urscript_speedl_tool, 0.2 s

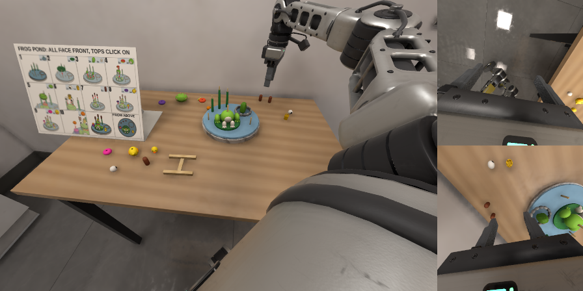R 201 266 609, 0 100 -1, -45 -1 -89, 56. L -456 270 -15, 0 100 0, 10 0 99, 110. Base. Head -40 47. Camera 403, 0 73 69, 100 0 0

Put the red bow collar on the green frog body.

speedl(in_tool([0.000, 0.000, 0.000, 0.00, 0.00, 0.00]), a=5) # right
rq_move(126) # right
speedl(in_tool([0.000, 0.000, 0.000, 0.00, 0.00, 0.00]), a=5) # left
rq_move(0) # left
set_base([0.023, 0.000, 0.11])
set_head([0.00, 0.00])
